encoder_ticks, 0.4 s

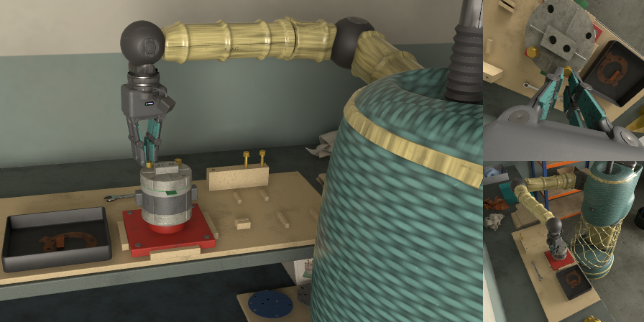R joints 101 30 89 104 100 91 -92, 702 4 177, 1 1 -100, 25 97 1, 12. Torso joints 552. Base. Camera -247 658 642, 66 -65 -38, -69 -72 3
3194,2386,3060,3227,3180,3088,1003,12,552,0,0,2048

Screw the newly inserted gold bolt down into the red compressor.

3219,2403,3030,3248,3197,3071,1498,22,552,0,0,2048
